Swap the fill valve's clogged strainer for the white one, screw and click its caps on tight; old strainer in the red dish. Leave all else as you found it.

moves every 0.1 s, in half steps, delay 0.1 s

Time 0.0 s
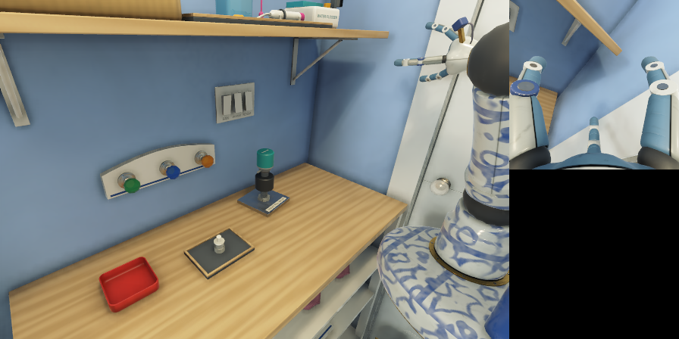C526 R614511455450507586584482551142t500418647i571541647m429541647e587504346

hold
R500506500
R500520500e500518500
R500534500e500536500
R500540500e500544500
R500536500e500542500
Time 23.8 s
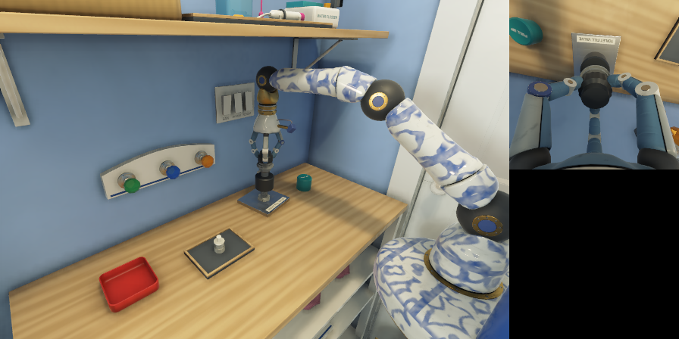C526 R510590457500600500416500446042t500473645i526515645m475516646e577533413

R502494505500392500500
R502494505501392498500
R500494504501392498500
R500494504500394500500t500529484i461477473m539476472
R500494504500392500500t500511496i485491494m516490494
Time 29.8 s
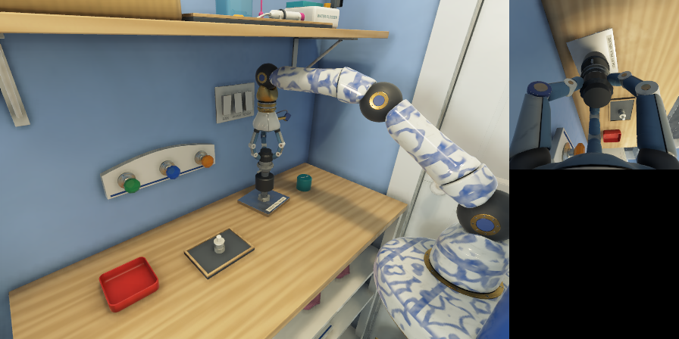C526 R509588458500600500523500403042t500474644i528514646m474516645e578535416

R502500501500438500500
hold
R502502501
R500502500501500498500
hold
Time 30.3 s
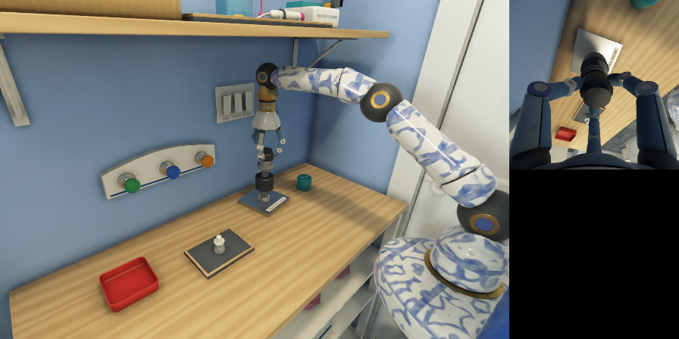C526 R509587458499600500566500425042t500474644i527514646m474515645e579535417

Rt500534479i451475458m549477459
R500500500
R500490500
R501478498
R501468498
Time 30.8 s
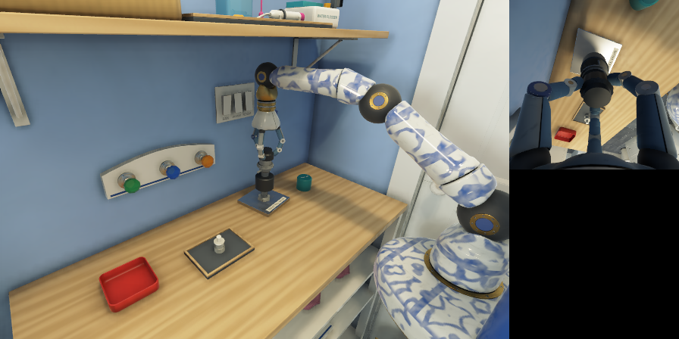C526 R509587458500600500566500425042t500474644i528514646m475517645e578536417

R500468500
R500480500t500533480i449477458m547475459
hold
hold
hold
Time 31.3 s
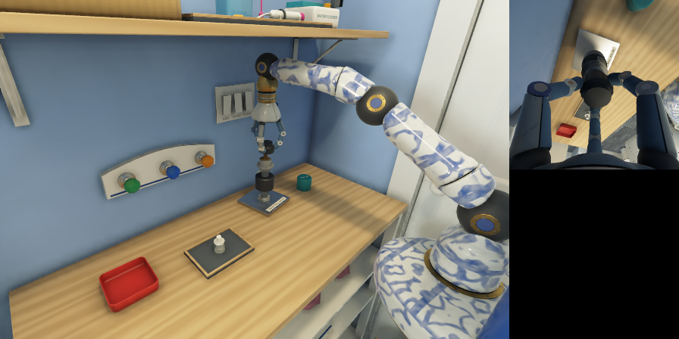C526 R509581458500600501566500425042t500474644i528514646m475517645e576537417

hold
hold
R500500500
R500502500
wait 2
Rt500532481i449477457
hold
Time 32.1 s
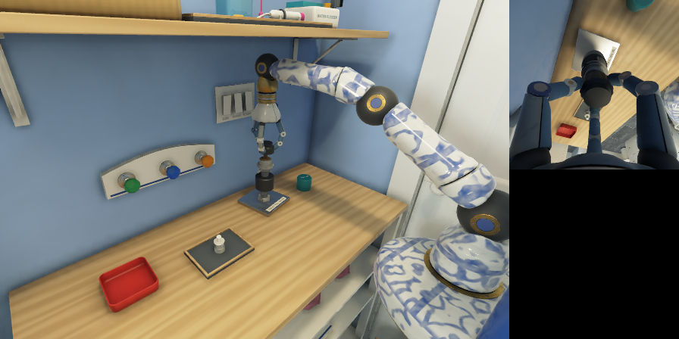C526 R509581458500600501566500425042t500474644i528514646m474516645e577537417

R500494489500506500500
R498486471498516499500
R497486449498524499500
R497496432500530500500
R503512428499534502500
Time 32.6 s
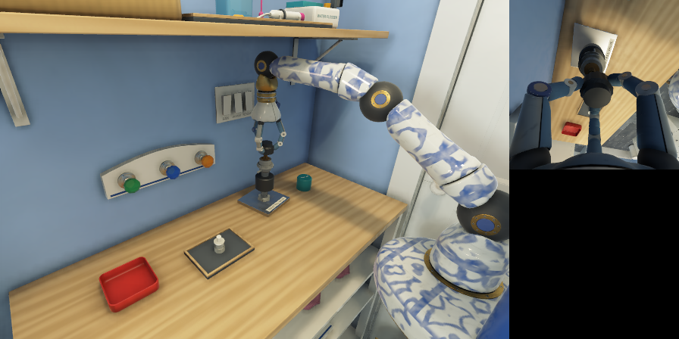C526 R509579452501600500558499418042t500474644i528515646m474516645e578533414

R511530434497536501500e533448461
R517546442498536499500
R521554448498536499500
R526558452498536499500t500532482m549476458
R526560457498536499500
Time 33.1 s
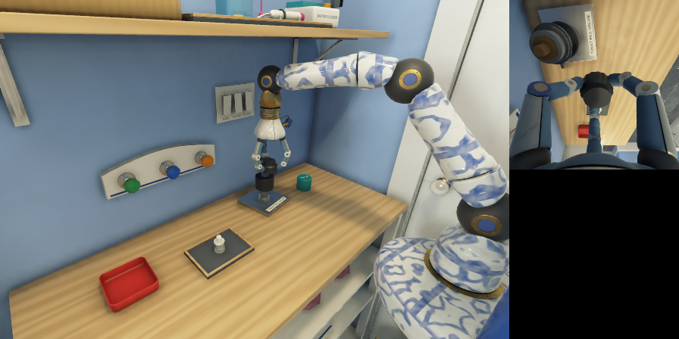C526 R512589434500600499527499404042t500474644i528515646m474516645e586519404

R525562458497536501500
R526564463498536499500
R529564466498536499500
R527566465500536500500
R526566467500534500500
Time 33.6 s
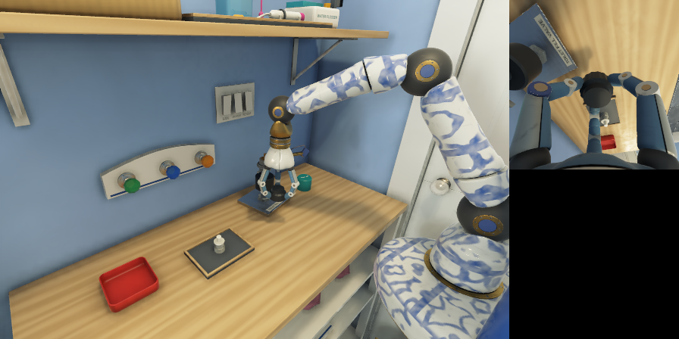C526 R520607423500600497492497400042t500474644i528515646m474516645e590515399

R524568471498534499500t500531483
R522566477498534499500
R517562483500530500500
R509550488500522500500
R504538495
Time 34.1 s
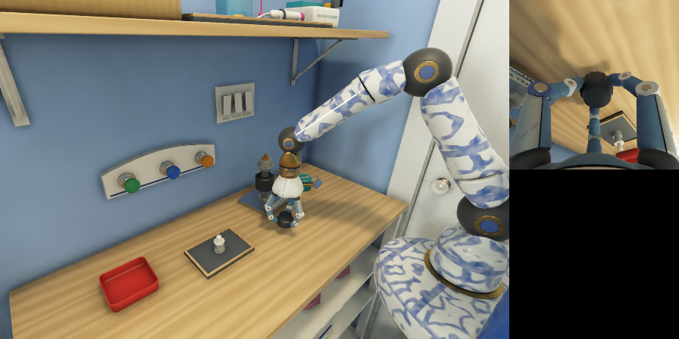C526 R526625416499600497461496408042t500474644i528515646m474516645e588515398

R502526501500504500500t500517493i469485484m530486484
R500512500t500501500i499500500m501500500
R500504500t500499500i500501500m499500500
Rt500499500i500501500m499500500
Rt500499500i500501500m499500500
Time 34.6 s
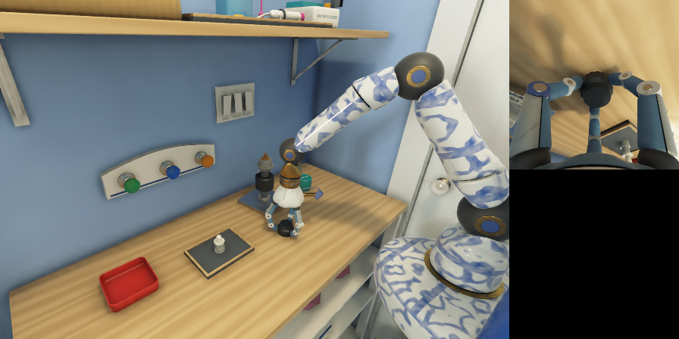C526 R527631416498600497455496411046t500472644i530516646m472517646e586517399

Rt500498500i501500500m499501500
Rt500492501i504503500m495503500
Rt500490501i505504500m494503500
Rt500492501i504503500m496502500
R500496500t500496501i501501500
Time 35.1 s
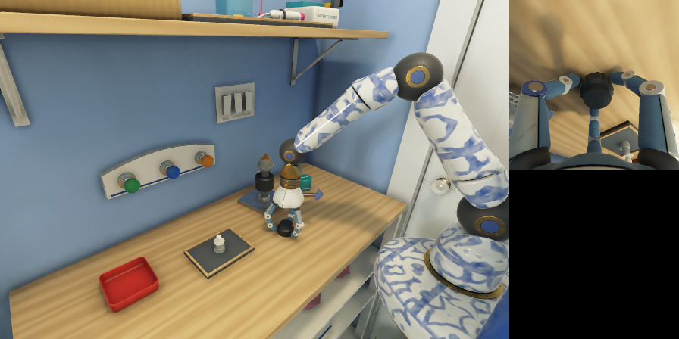C526 R527632416499600496456496410057t500465645i533518646m468519646e586517399

R500476500m500500501
R500452500500502500500t500499501
R502446505499514502500
R504450510499528502500t500501500i498499500m502499500
R506452517499534502500t500507500i494497500m506496500
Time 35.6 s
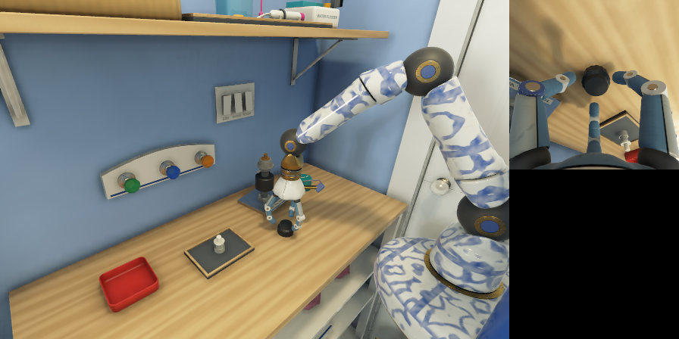C526 R527624416498600497452496413063t500461646i534519646m466520647e590514397

R505454519499536502500t500512500i490494500m510494500
R506454524499536502500t500512500i490494500m511494500
R505454526499536502500t500505500i496498500m504498500
R505456526499536502500t500510496i487493495m514492494
R502458527499536502500t500501500i499500500m502499500
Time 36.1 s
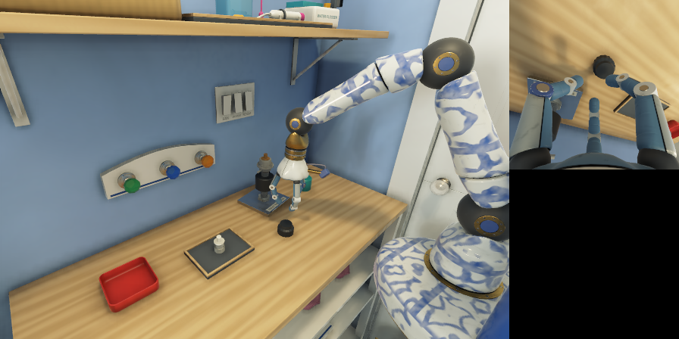C526 R528611422494600497425494434039t500473646i524514646m476514647e596510394

R502458529499536502500t500503500i496498499m505497499
R501458530499536502500t500516494i481489490m519489490
R499458530499536502500t500501501i500500501m499501501
R498460532502536501500t500509497i489494496m511494495
R496462533502534501500t500491504i511506506m488506506
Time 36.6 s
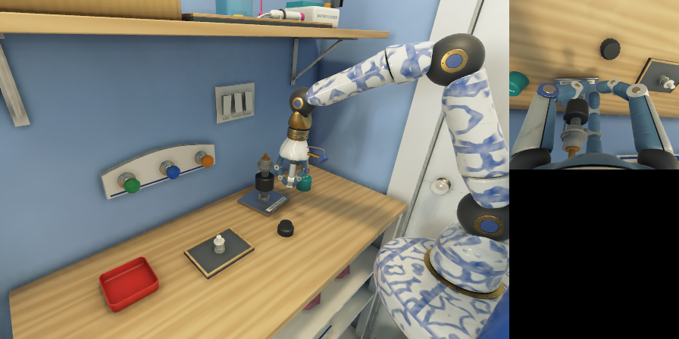C526 R528599429491600499407491463008t500486643i510506641m491505641e598508393

R494464532499534502500i508504504
R491464533499536502500i509505504
R490464535501536503500
R486468535501536503500
R483470536499536502500
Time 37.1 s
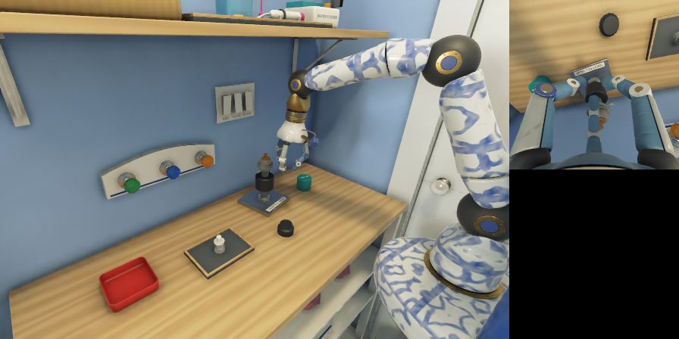C526 R526589439490599502401490497029t500477646i520511646m480511647e597509394

R479472537499534502500m500501500
R475474535501534503500
R471480534501536503500
R470486533501536503500
R465490533501536503500
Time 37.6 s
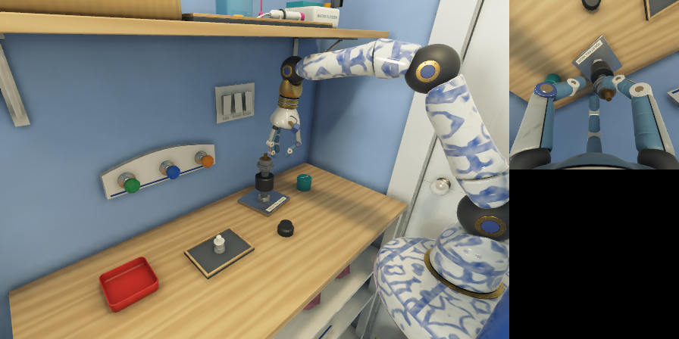C526 R520581449489599505405488530030t500477647i520511647m480512647e591514398

R462494530500534504500
R465500523501528503500
R474504516501522503500
R486504509501512503500
R497500503500504500500
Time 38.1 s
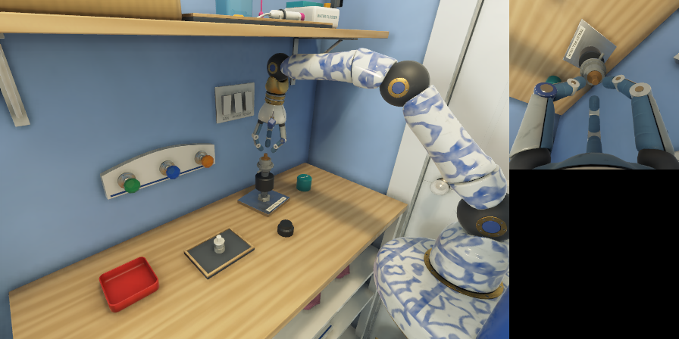C526 R510580456489599508418486556030t500477647i520511647m480512647e582522402

R500500500
R500500500
R500500500t500502500i499499500m501499500
R502510501t500504499i495497498m505497498
R501524503t500501500i499499500m501499500
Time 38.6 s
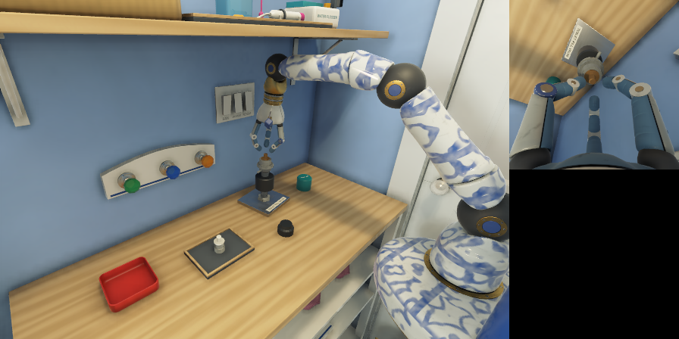C526 R510581456489599508420486558030t500477647i520511647m480512647e581523403

R499526502
R500524500t500501501i500500501m500500501
R500516500t500504500i497498500m504498500
R502508501t500505500i496498500
Rt500506500i496498500m504497500
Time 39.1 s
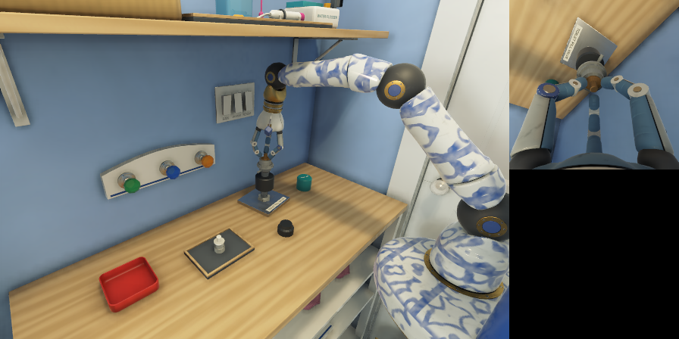C526 R510587457489599508419486558024t500480647i518510647m483510647e581523403

Rt500505500i496498500m504497500
Rt500505500i496498500m504498500
Rt500505500i496498500m505498500
Rt500505500i496498500m505498500
Rt500503498i496498498m504497498
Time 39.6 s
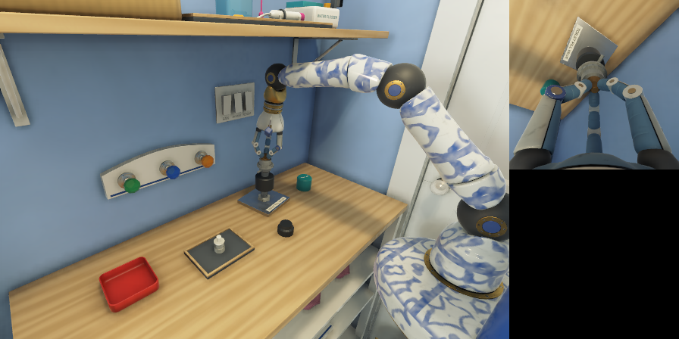C526 R510587457489599508419486558011t500488647i512507647m488507647e581523403

R500498500t500509494i488493492m511493492
R500482500t500514491i481489487m518489487
R501460498t500515491i481489487m520489486
R498454495501500503500
R491460490501498503500
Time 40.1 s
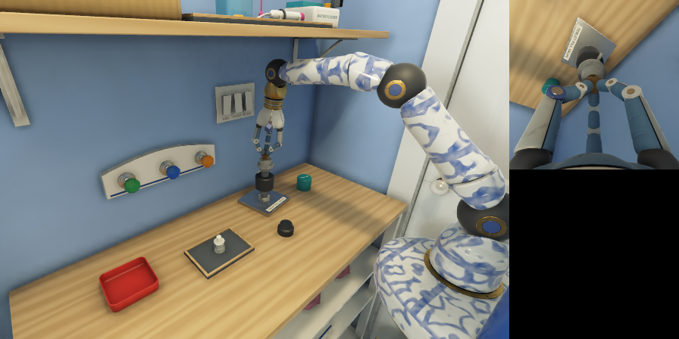C526 R510583457489599508420486558007t500489646i511506646m490505646e581522403

R474478473500494504500m519490488
R455496450501490507500
R441504433504488512500
R435510426506486513500
R433514424504486512500
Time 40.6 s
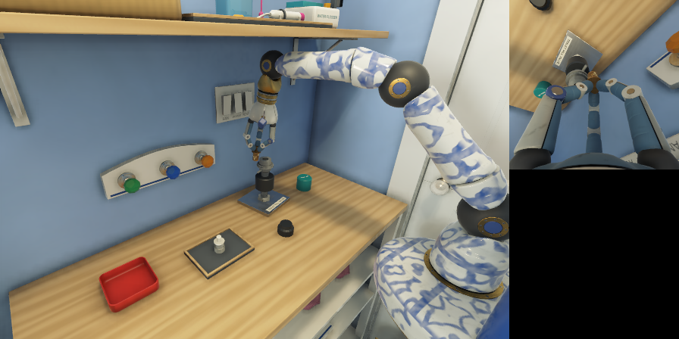C526 R501578446482598509417480552007t500490646i511506646m490506646e580521398

R432518423503486514500
R433520424503484514500
R433520424505484515500
R432522421505484515500
R433522424503486514500e478508468
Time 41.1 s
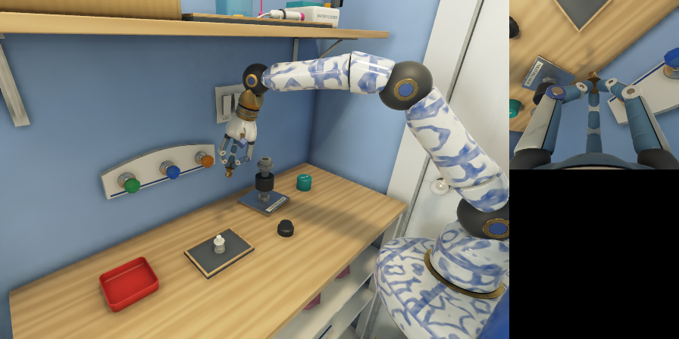C526 R482583425469595509414468539007t500490646i511506646m490506646e577521391

R435522425503486514500e476512469
R435524425503484514500
R435524425505484515500
R435526425505486515500
R435526425503486514500
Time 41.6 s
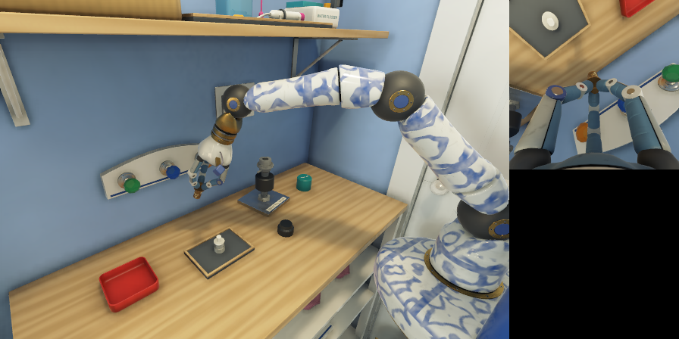C526 R463589404456590507414456525007t500490646i511506646m490506646e570525383

R437528425503484514500
R437532425505484515500
R438532424505486515500
R438534424503486514500
R439538426503484514500
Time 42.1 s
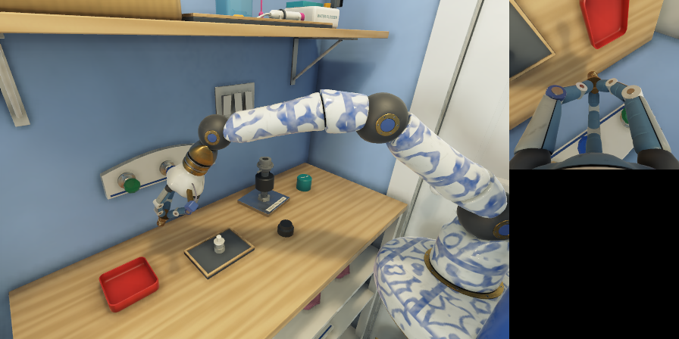C526 R446597382444583504418444511007t500490646i511506646m490506646e561535375

R443542428505484515500
R448546432505486515500
R462546448504488512500
R480542468501490509500i482488487m520491487
R493526486500494506500
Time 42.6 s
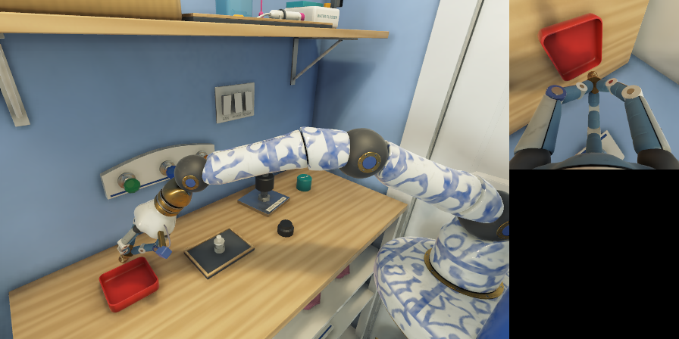C526 R431609363435576499424435499007t500490646i511506646m490506646e552550368

hold
hold
hold
hold
hold
R501516496
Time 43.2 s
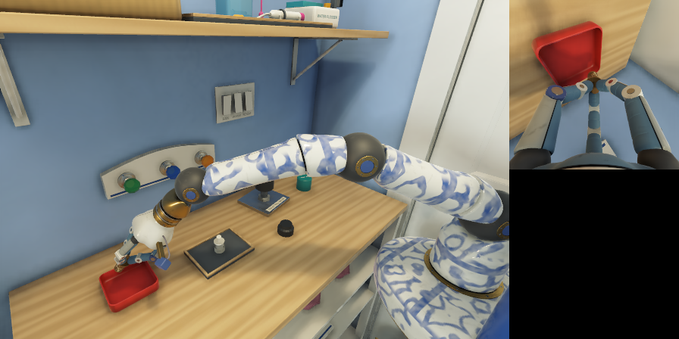C526 R430612361433574497426433497007t500490646i511506646m490506646e551551368

R505532493
R504536495
R501532498
R501532498
R501530498t500510495i486492491m515493491
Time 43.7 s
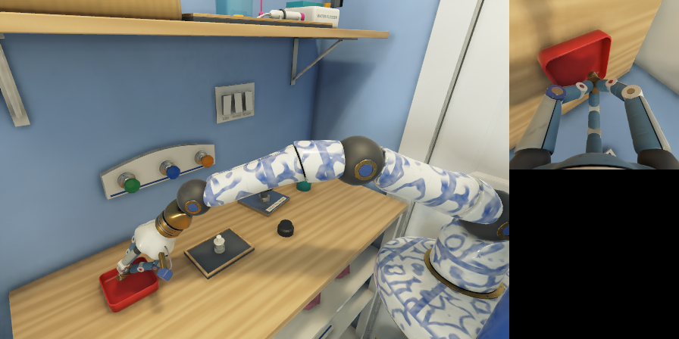C526 R430619361433574497426433497007t500490646i511506646m490506646e551553368

R502520501t500504498i495497497m505497497
Rt500499500i501500500m499500500
R500502500t500499500i501500500m499501500
Rt500498500i501500500m499501500
Rt500498500i502501500m499501500
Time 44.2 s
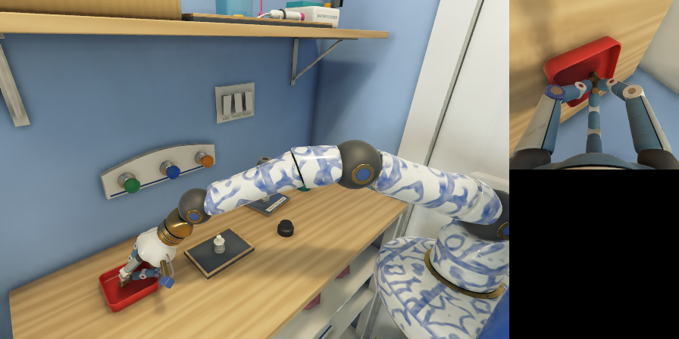C526 R431624360433574497426433497011t500488646i512507646m488507646e550554368

Rt500493500i505503500m495503500
Rt500490500i509505500m491505500
Rt500491500i507504500
hold
R504490501t500499500i501501500m499501500
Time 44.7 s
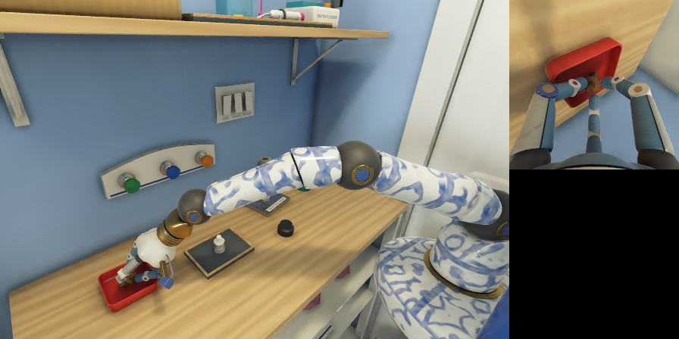C526 R430624360433574497426433497028t500478646i520511646m481511646e550555367

R507468505501500496500
R520452514500502489500
R543450528499506482500
R562456540499508476500
R573462549498508471500
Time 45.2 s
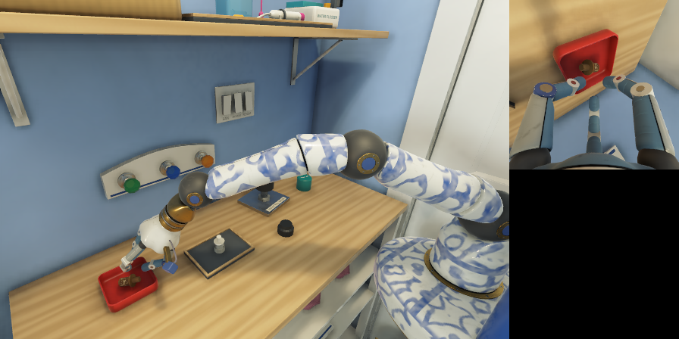C526 R436616364438579498421438498031t500477646i521512646m480512646e553548369

R578468553498508471500
R581474556498510471500
R584482555499510470500
R583488557499508470500
R582496554497508471500
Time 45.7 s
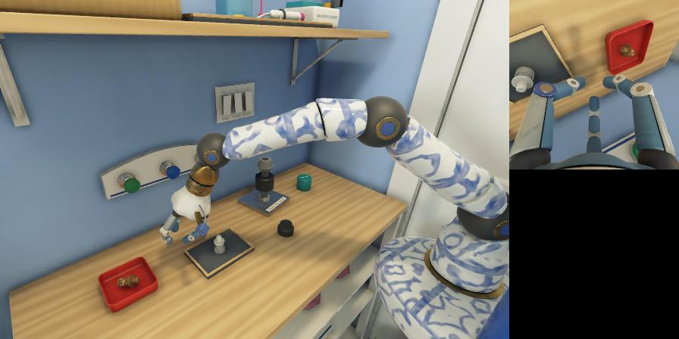C526 R457608378460592501408460506031t500477646i521512646m480512646e561534375

R580508553497510471500
R569520547500508474500
R548530532500506478500
R529528520500504485500
R512516507499502491500
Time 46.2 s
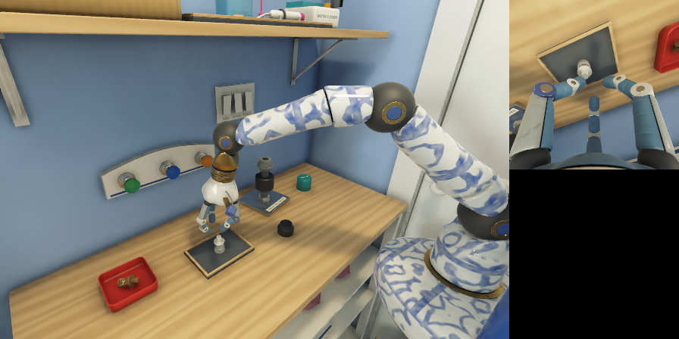C526 R477612391482598502402482513031t500477646i521512646m480512646e565530380

R504502501
hold
hold
R501516498
R500530496t500504499i495497498m505497498
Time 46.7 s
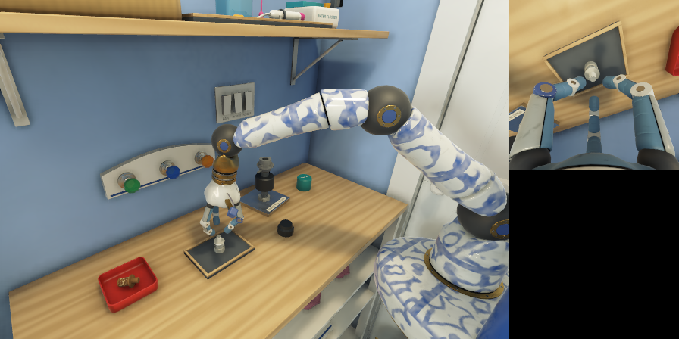C526 R478614392486599502402486514031t500477646i521512646m480512646e564531381

R499532497t500501500i499500500m501499500
R500528500t500502499i497499499m503498499
R500516500t500506498i492496497m508495497
R500506500t500503501i498499501m502499501
Rm501499502
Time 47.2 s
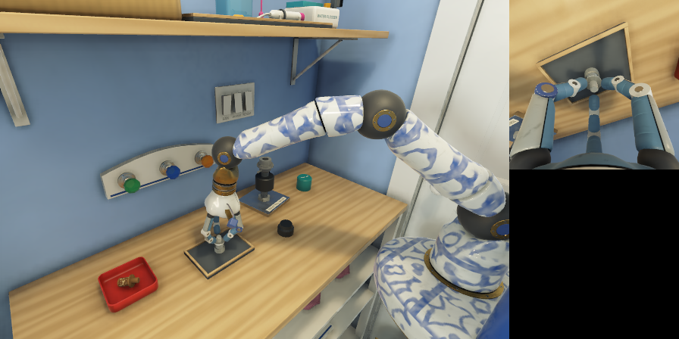C526 R478621391486599502402486514022t500481645i517510645m484509645e562533381

Rt500501502i500500503m500500503
Rt500504501i498498501m503498501
Rt500505500i496497500m505497500
Rt500506500i495497500m505497500
Rt500506500i495497500m505497500
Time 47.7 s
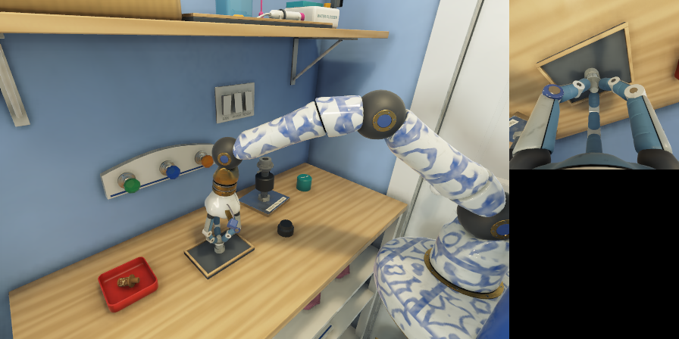C526 R478621391486599502402486514014t500486647i514508647m487507647e562533381

R500496500t500502499i499499499m502499499
R500482500t500506496i491495495m510494494
R501462503t500512492i484491489m517490488
R508440512500506500500t500516490i479489486m521488485
R517428526500512500500t500515492i480489487m520489486
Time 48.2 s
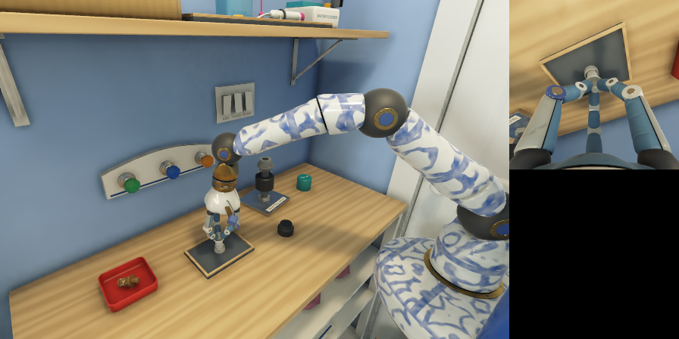C526 R478617391486599502402486514008t500489646i512506646m490506647e563532381

R528422543500514500500
R533420556500516500500
R538424567500518500500
R540430572501518498500
R542438579501518498500
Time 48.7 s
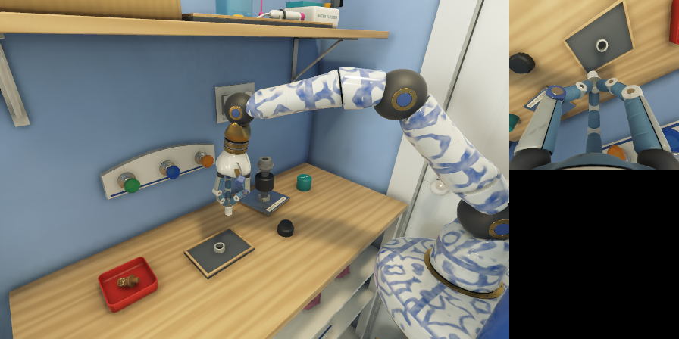C526 R485596404486599504405485527007t500489646i511506646m490505646e572523384

R542444584500518500500
R543450586500516500500
R544458589501516498500
R545464593501518498500
R545472593500518500500
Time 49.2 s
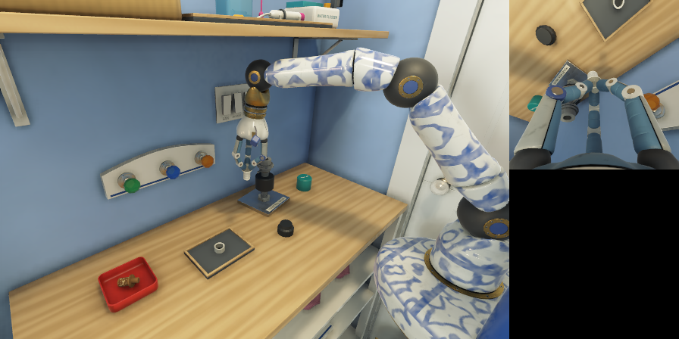C526 R497581427487599506410486542007t500489646i511506646m490505646e579519391

R544480595500516500500
R540486594501516498500
R535496581501514498500
R526502560502510501500
R513502533502506501500
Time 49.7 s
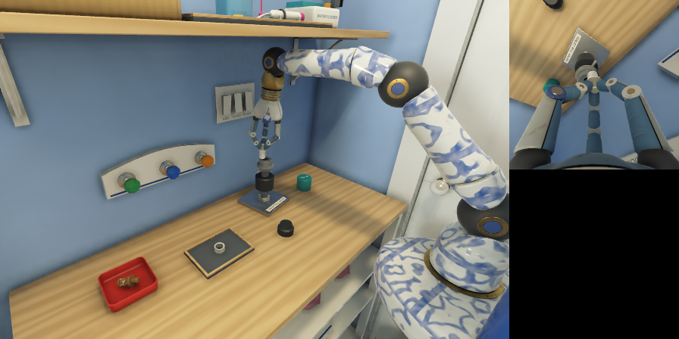C526 R508576452489599507418487556007t500489646i511506646m490505646e581522401

hold
R500500500
hold
R502500501
R500510500499500497500
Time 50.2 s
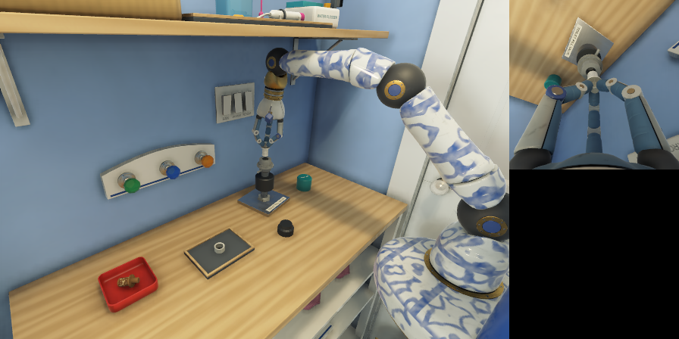C526 R510577457489599508420486558007t500489646i511506646m490505646e581523403

R500520500500500496500
R500524500
R502524501
R502522501e496500494
R500522500
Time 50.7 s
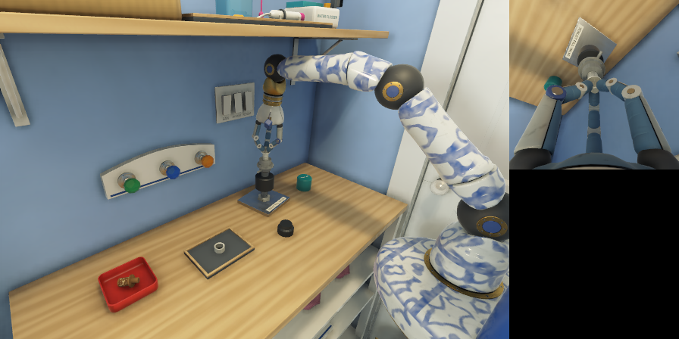C526 R510582457491599508419488558007t500489646i511506646m490505646e580523403

R498522499
R502522501
hold
R500502500
R500500500
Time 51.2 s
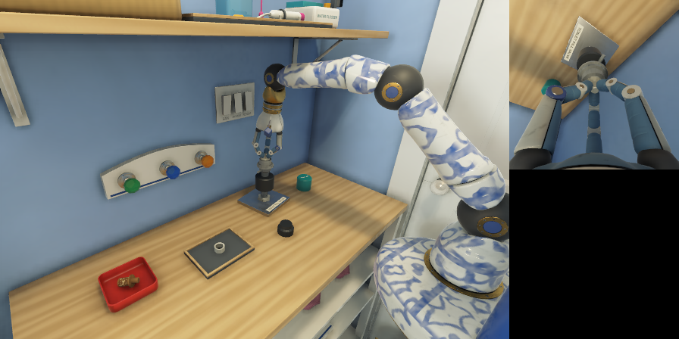C526 R510587457491599508419488558007t500489646i511506646m490505646e580523402

hold
Rt500511495i485492491m515492491
R500500500500498500500t500504498i495497497m505497497
R500500500500496500500t500499500i501500500m499500500
Rt500499500i501501500m499501500
R500500500500498500500t500498500i501501500m499501500
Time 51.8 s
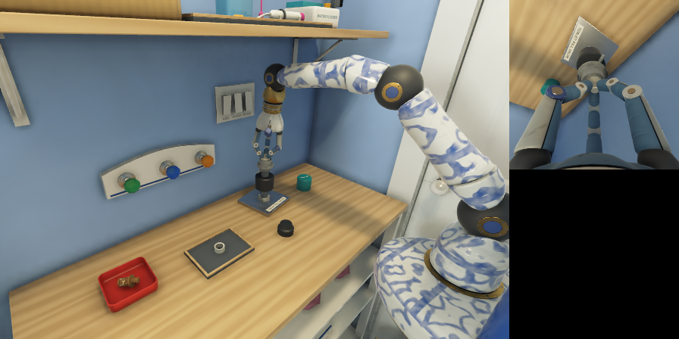C526 R510587457490599508418487557009t500488646i512507646m489506647e580523403

Rt500498500i502501500m499501500
Rt500494500i505503500m495503500
Rt500490500i509505500m491505500
Rt500491500i507504500
Rt500494500
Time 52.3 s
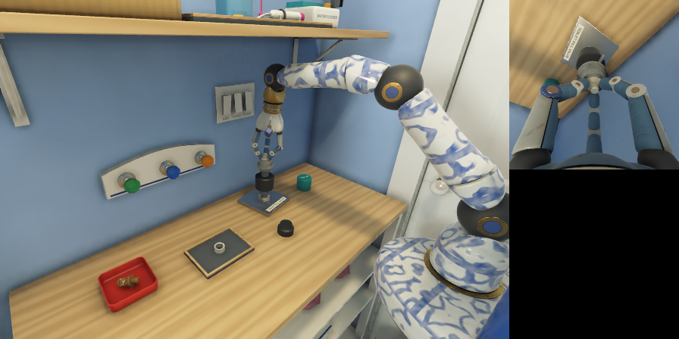C526 R510587457490599508418488556021t500482646i517510646m484509647e580523403

hold
R503490499500498500500
R505470498500492500500
R513462490499482497500t500495500i504502500m495503500
R525468480499472497500t500489500i509505500m491506500
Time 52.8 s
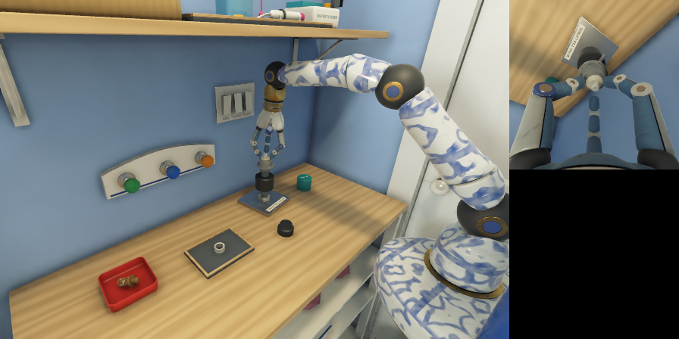C526 R510584457490599508417488554033t500476646i521512646m479512647e580523402

R533482470499466497500t500486500i512507500m487507500
R538494464499466497500
R535504462500466496500m494503500
R531512461500466496500t500498500
R529520460500466496500
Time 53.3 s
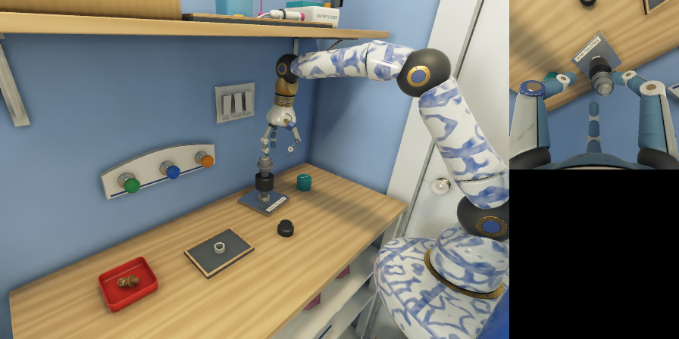C526 R519581448491599505404490526061t500461646i533519646m466519647e589514397

R524524460499464497500
R521528463499464497500
R517532462500466496500
R515532463500466496500
R511536461499466497500
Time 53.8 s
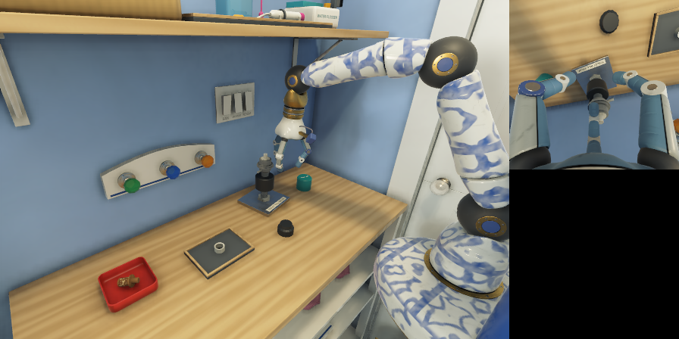C526 R526588438493600503400493493063t500461646i534519646m466519647e596509393

R510538465499466497500
R507538466499466497500
R504540467499466497500
R503542467501466496500
R502542468501466496500
